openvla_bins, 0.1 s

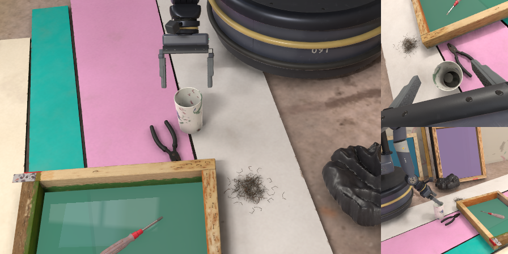R -9 -110 1350, 2 99 16, -100 1 8, 104. Camera 1116, -7 -65 -76

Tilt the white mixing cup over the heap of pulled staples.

128 128 128 128 128 128 254
